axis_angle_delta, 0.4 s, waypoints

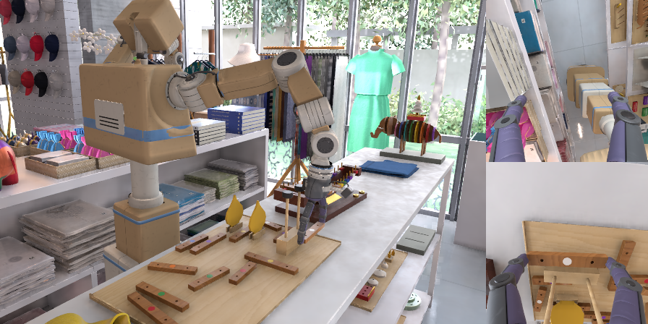R 65 -688 69, -2 8 -100, -98 -19 0, 120, tips 0 -68 146, 0 68 147. L 332 240 255, 0 0 -100, 0 -100 0, 126, tips 0 75 146, 0 -74 147. Base. Camera -756 -1219 498, 70 67 -25, 69 -72 1

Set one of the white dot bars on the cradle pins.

right position: 11.0 3.6 5.2; rotation: 0.01 0.01 1.00 26.0; gripper: 10.5; thumb: 0.0 1.7 0.3; index: 0.0 -2.7 0.4
left position: 0.0 0.0 0.0; rotation: -0.79 -0.60 -0.05 0.1
base: 0.0 0.0 0.0
